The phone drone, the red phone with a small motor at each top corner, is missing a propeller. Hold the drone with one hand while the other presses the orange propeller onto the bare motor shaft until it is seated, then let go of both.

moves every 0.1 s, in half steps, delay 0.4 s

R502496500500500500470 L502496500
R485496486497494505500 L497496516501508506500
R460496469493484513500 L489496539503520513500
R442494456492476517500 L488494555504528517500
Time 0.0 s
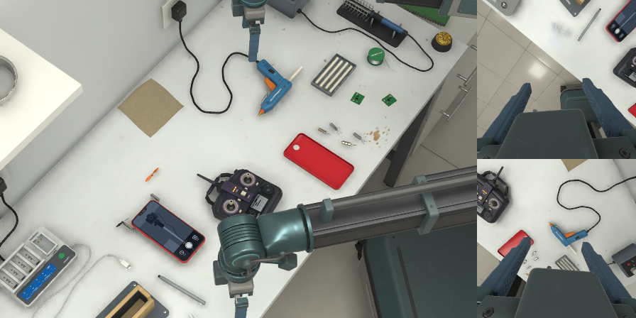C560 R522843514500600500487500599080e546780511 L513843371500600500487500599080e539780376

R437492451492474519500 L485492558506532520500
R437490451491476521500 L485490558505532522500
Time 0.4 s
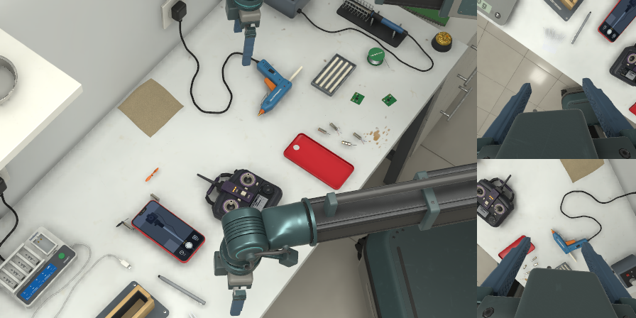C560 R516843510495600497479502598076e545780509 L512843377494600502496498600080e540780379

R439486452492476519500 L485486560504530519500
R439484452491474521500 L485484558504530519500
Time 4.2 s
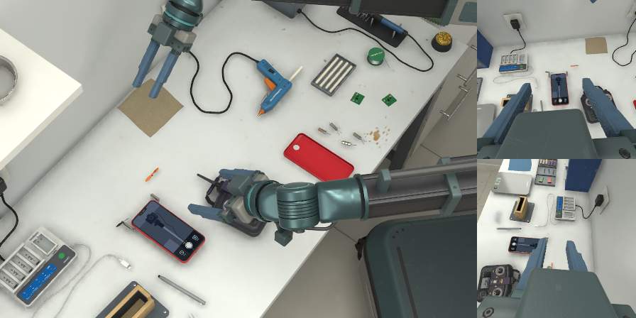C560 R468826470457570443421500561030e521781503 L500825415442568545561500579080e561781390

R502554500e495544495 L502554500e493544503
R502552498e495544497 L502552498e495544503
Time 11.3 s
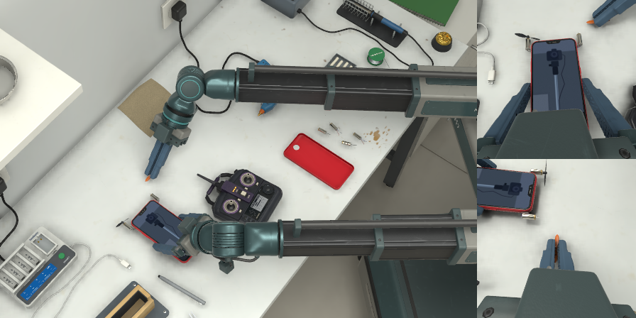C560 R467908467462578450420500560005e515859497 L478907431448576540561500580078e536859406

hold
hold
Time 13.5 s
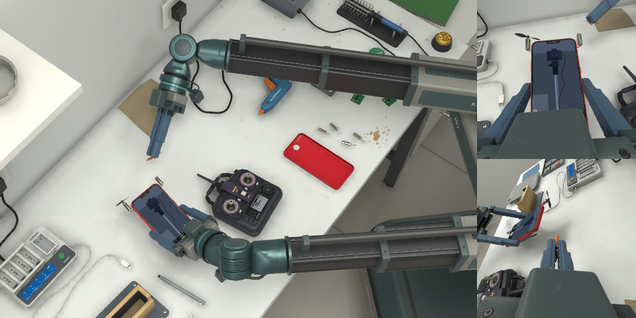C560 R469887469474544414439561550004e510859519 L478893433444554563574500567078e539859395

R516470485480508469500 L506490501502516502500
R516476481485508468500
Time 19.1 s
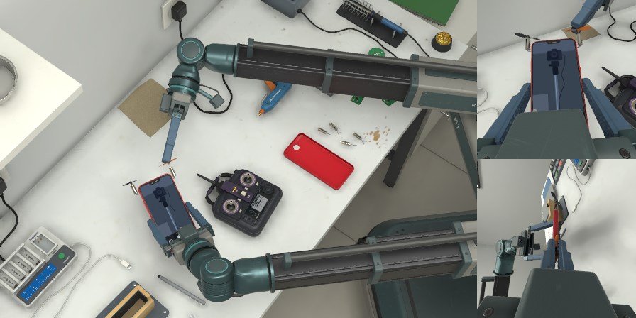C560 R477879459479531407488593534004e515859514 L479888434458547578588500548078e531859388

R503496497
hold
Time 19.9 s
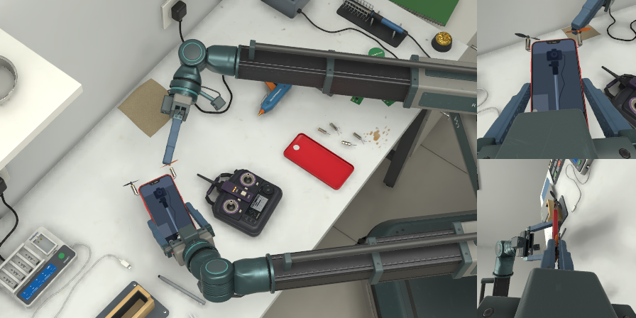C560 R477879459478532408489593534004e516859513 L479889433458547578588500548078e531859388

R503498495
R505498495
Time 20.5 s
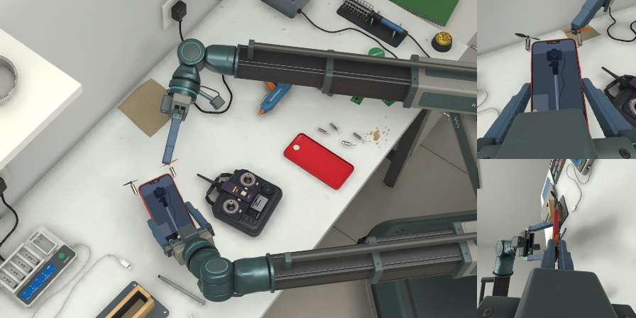C560 R477879459479531407488593534004e515859513 L479888434458547578588500548078e531859388

hold
hold
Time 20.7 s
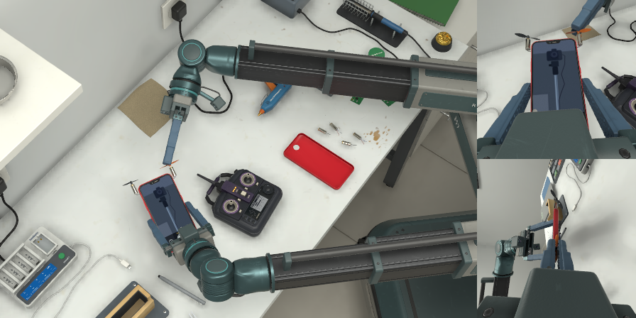C560 R478879458479532407489593534004e516859513 L479888434458547578588500548078e531859388

R504494501
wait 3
R505498495
R506500491500502498500
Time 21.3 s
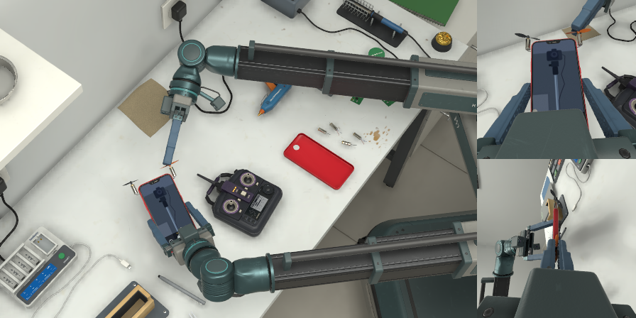C560 R478879458479532407489593534004e516859513 L479888434458547578588500548078e531859388

R509500488501502496500
R510500484501500496500
R510502484503500497500
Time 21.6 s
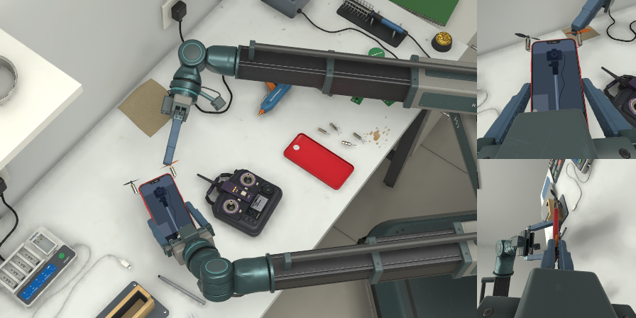C560 R478879458479532407489593534004e516859513 L479888434458547578588500548078e531859388

R510500484
R510498484
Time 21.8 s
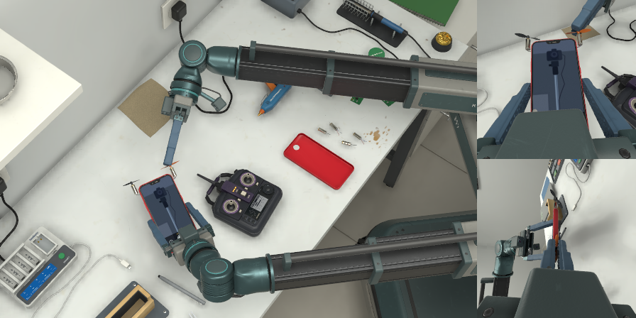C560 R478879458478532408490593535004e516859512 L479889433458547578588500547078e531859388

R507496487
R503494495500496500500
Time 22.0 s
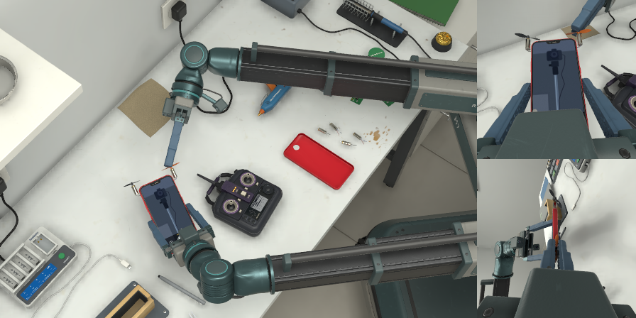C560 R478880457478533408492593535004e517859511 L479889433458547578588501547078e531859387

R502490502497496503500
R499488506497496503500
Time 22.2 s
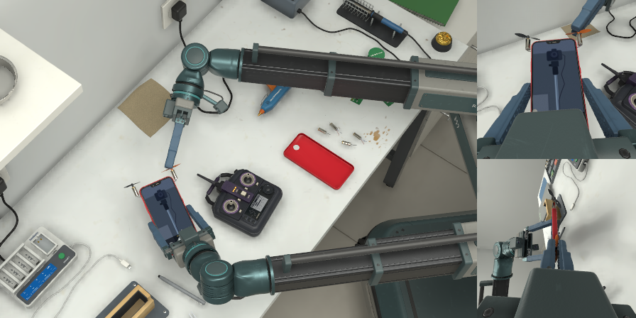C560 R479880457477534409492593536004e518859511 L479889432459548578588501547078e531859387

R498490508497496503500
R499492506
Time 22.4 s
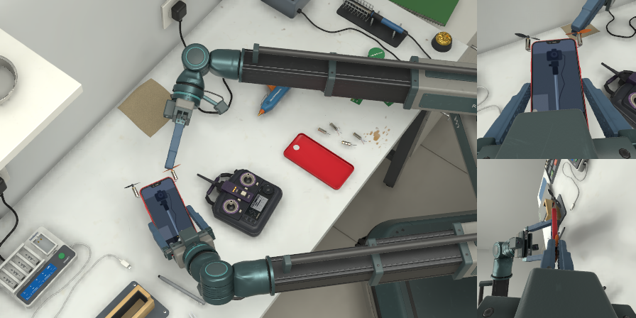C560 R479880457477534409492593536004e518859511 L479889432459548578588501547078e531859387

R501492504500500502500
hold
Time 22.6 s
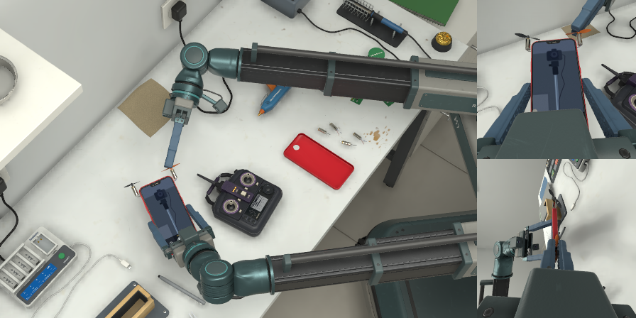C560 R478880457478532408490593535004e517859512 L479889433458547578588500547078e531859388

hold
hold
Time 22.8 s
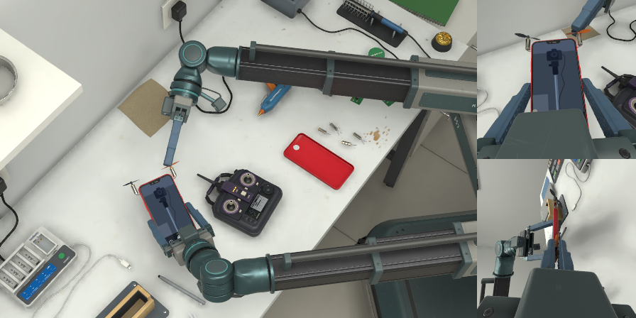C560 R478879458479532408490593534004e516859512 L479888434458547578588500548078e531859388

R502496500
R504498499500500500518
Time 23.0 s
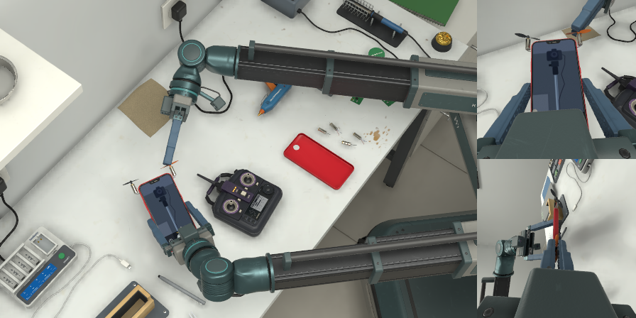C560 R478879458479531407489593534004e516859513 L479888434458546578588500548078e531859388

hold
R504496499500500500500
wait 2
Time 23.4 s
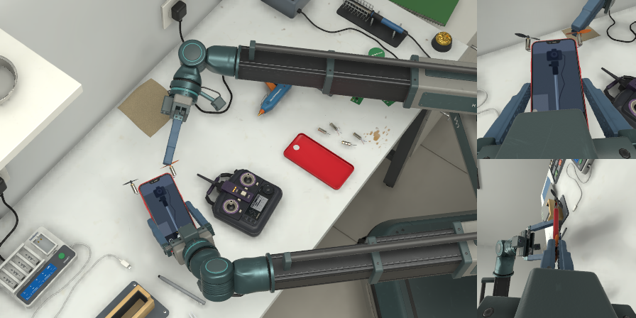C560 R478879458479532407489593534004e516859513 L479888434458546578588500548078e531859388

hold
R501496504
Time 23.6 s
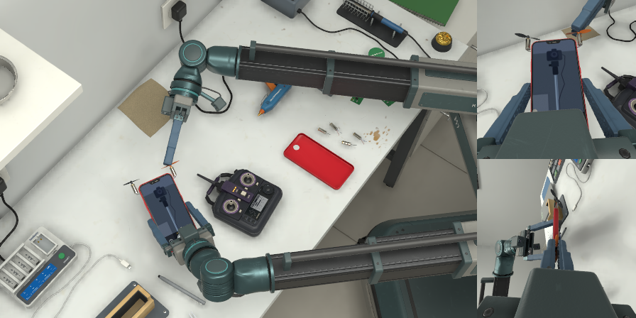C560 R478879458479532408489593535005e516859512 L479888434458547578588500547078e531859388

R501496525
R502496548
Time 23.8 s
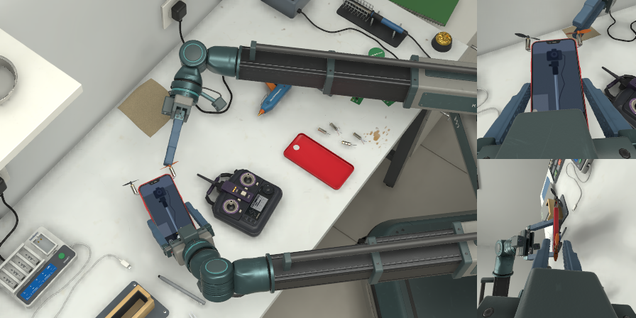C560 R478879458479532408489593535022e516859512 L479888434458547578588500548078e531859388

R507496561
R513496560
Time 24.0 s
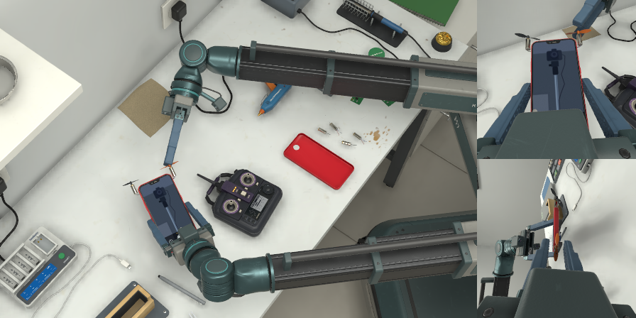C560 R478879458479532408489593534022e516859512 L479888434458547578588500548078e531859388

R512494539
hold
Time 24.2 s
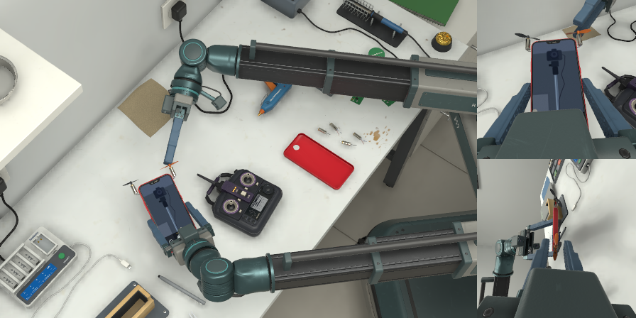C560 R478879460479532408489593535022e516859514 L479888434458547578588500548078e531859388

hold
hold
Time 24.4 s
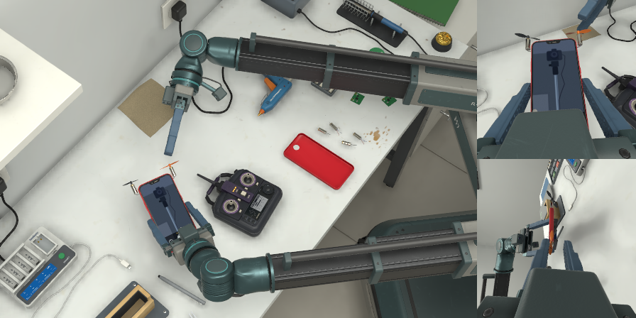C560 R479879468479532408489593535022e517859523 L479888434458547578588500548078e531859388

hold
hold
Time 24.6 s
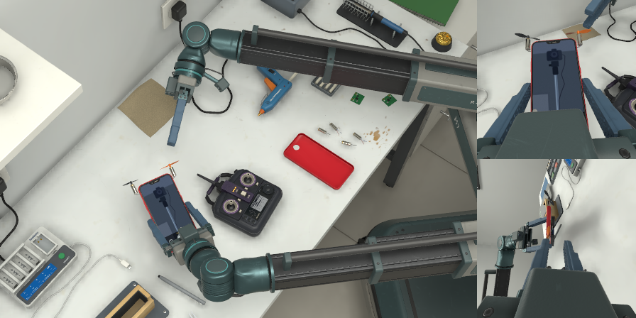C560 R480879472479532407489593534022e518859524 L479888434458547578588500548078e531859388

R512496519 L500498498498490500500
R523496536 L499502496497478497500
R523496536 L499506496495474497500
R518496522 L497512495493476496500
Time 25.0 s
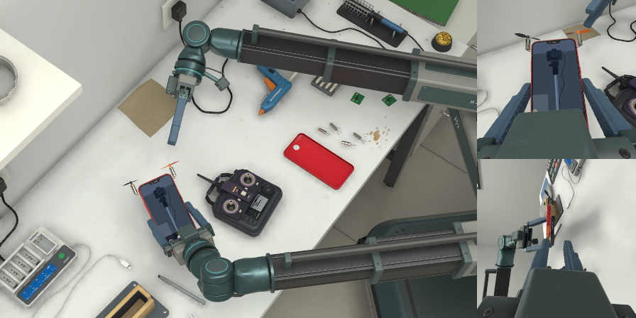C560 R480879472479532407489593534022e518859524 L479888434458547578588500548078e531859388

L497516495491478494500
L499518494492476492500
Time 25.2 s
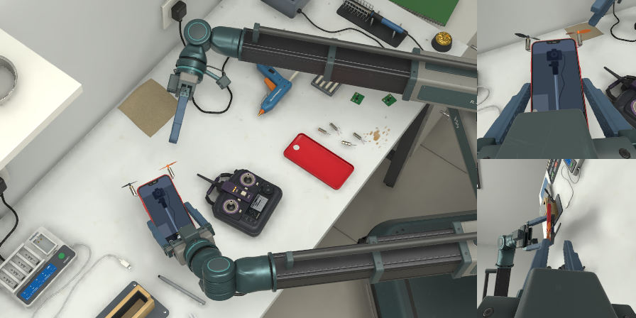C560 R481879474479532408489593534022e518859525 L479889434454548575585500552078e532859389

L499520494490476490500
L501522494490478490500
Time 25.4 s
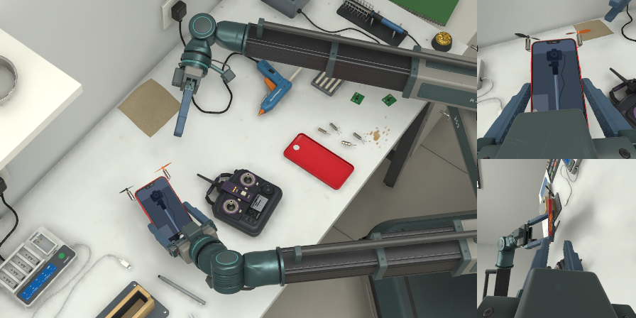C560 R484879478479532408489593534022e521859530 L478891433447551568579500562078e537859393

L501526494488482487500
L501528494487484485500
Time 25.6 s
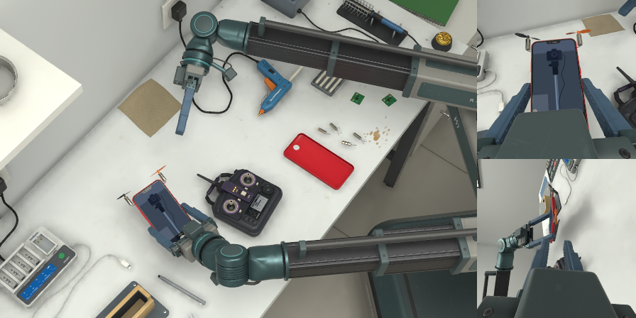C560 R484879478479532408489593534022e522859530 L478893432443555561573500568078e539859396

L503532495485488482500
L505532495485494482500
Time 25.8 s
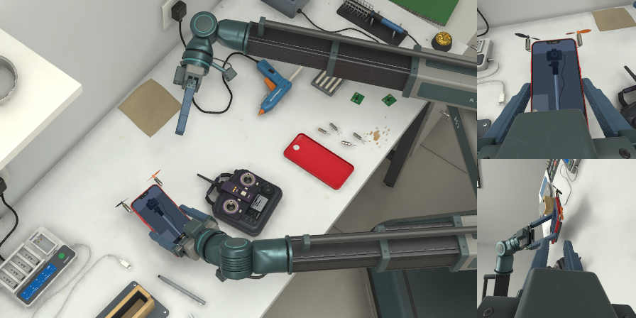C560 R484879478479532408489593535022e522859530 L477895432441558556568500573078e540859398

L505524495489500485500
L505514497492500490500
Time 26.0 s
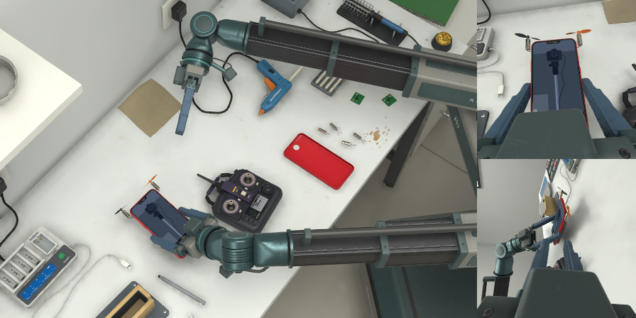C560 R484879478479532408489593535022e522859530 L477900431441565548562500578078e540859402

L504506499495500495500
L504502501497500495500
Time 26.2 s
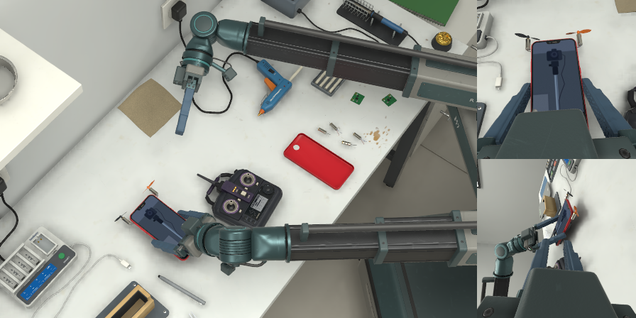C560 R484879478479532408489593535022e522859530 L478904431444571542560500580078e538859405

hold
hold
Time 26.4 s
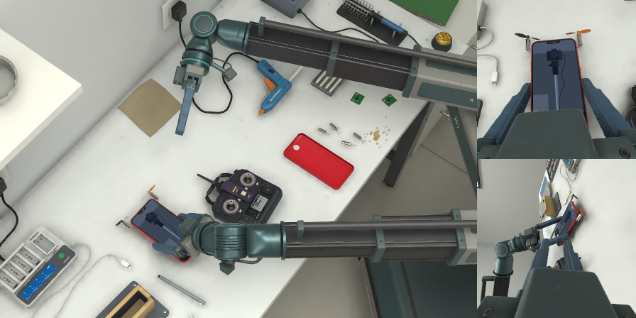C560 R484879478479532408489593535022e522859530 L478906431447574541560500580078e537859405

hold
hold
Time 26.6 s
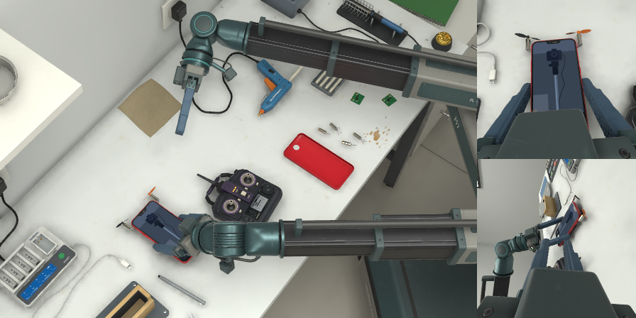C560 R484879478479532408489593534022e522859530 L478907431448576539560500580078e536859406

L500498500498500500510
hold
L502494498500502502500
L505486495503502507500
L512476492508500512500
L519466488513500517500
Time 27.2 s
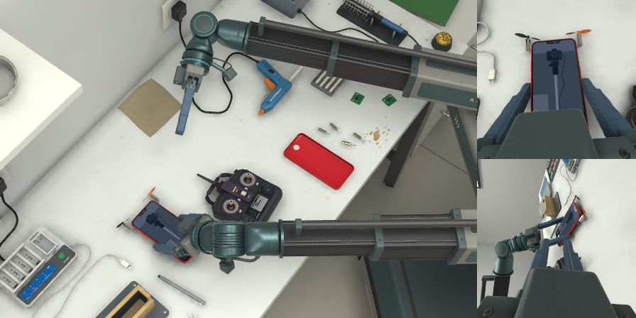C560 R484879478479532408489593535022e522859530 L478907431448576539560500580078e536859406

L525456481516500520500
L532450476518500522500
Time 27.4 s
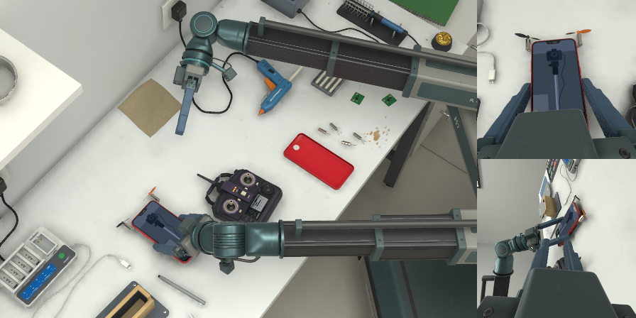C560 R484879478479532408489593534022e522859530 L478906430447574541561500579080e537859405

L539448472516500522500
L544450467514500521500
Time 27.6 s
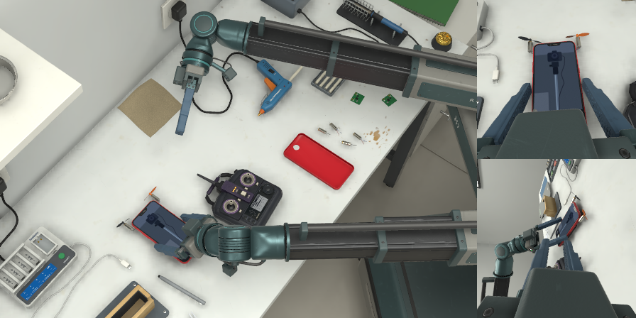C560 R484879478479532408489593534022e522859530 L480903429443569543561500579080e542859403

L542458468513500517500
L534468477510500512500
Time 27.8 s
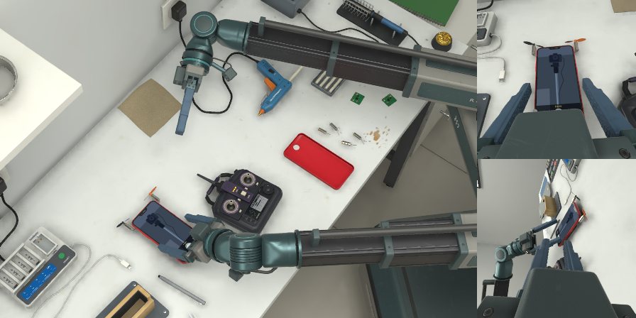C560 R484879478479532408489593534022e522859530 L482899427439564547561500580080e544859401

L520478486507500508500
L510488494
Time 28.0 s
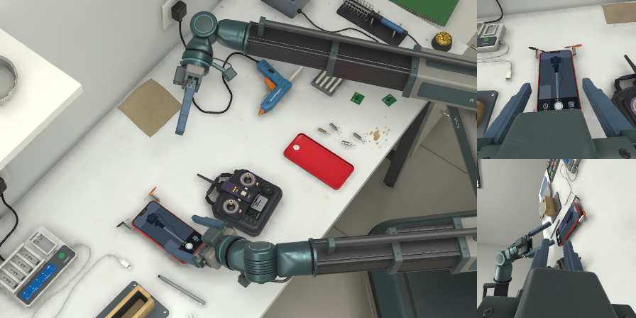C560 R484879478479532408489593534022e522859530 L488893423433554551561501580080e555859394

hold
hold
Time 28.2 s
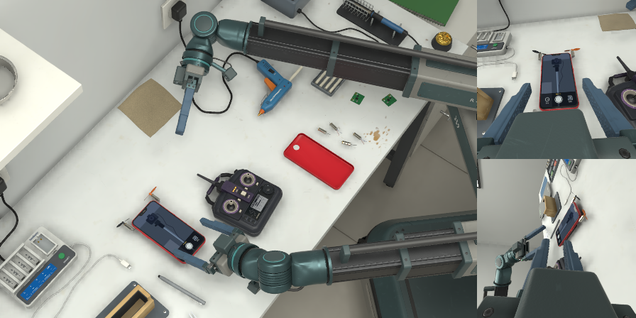C560 R484879478479532408489593534022e522859530 L491890421431550552561500580080e558859392

hold
hold
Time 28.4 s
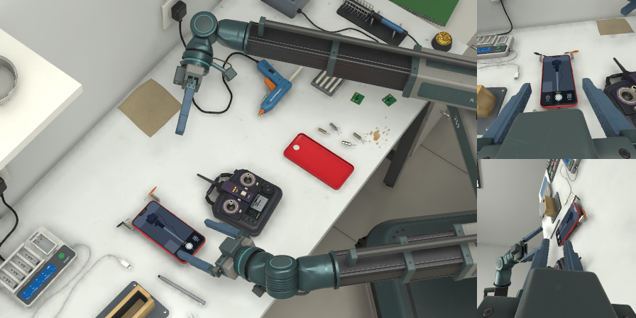C560 R484879478479532408489593534022e521859530 L492889420430547553561500580080e562859390

hold
hold
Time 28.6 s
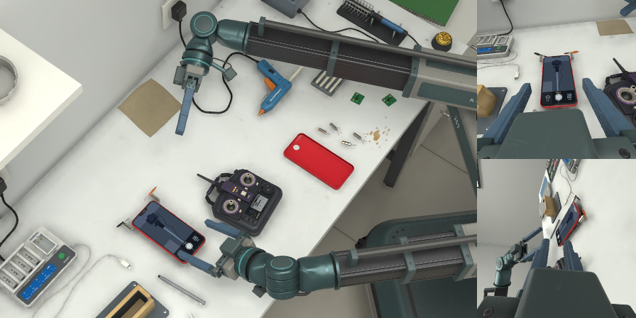C560 R484879478479532408489593534022e521859530 L493889420430547553561500580080e562859390

hold
hold
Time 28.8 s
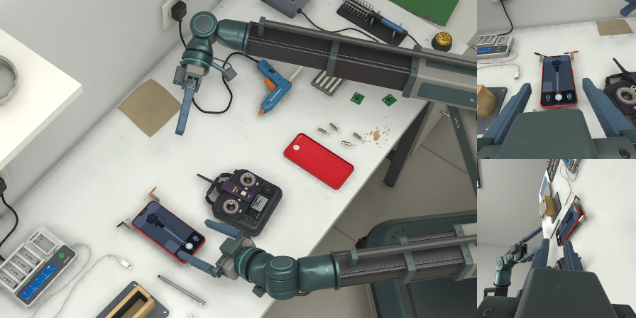C560 R484879478479532408489593535022e521859530 L492889420430547553561500580080e562859390

hold
hold
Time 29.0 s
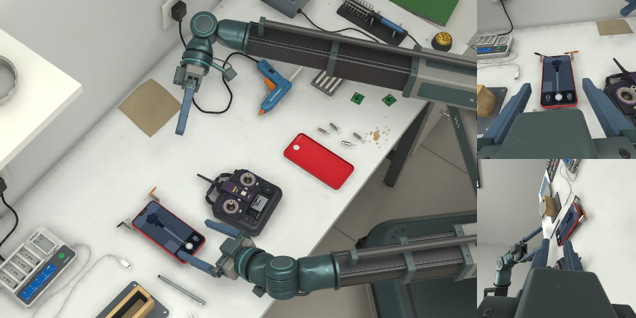C560 R484879478479532408489593535022e521859530 L492889420430547553561500580080e562859390

hold
hold
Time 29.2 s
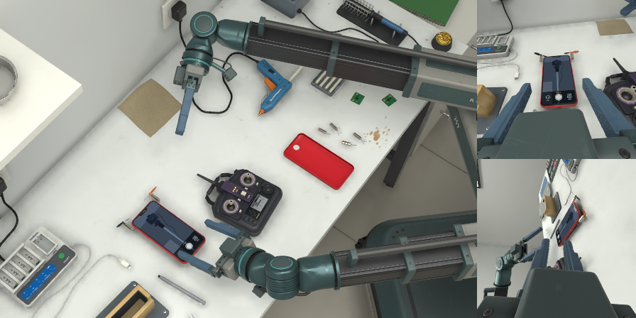C560 R484879478479532408489593535022e521859530 L492889420430547553561500580080e562859390

done
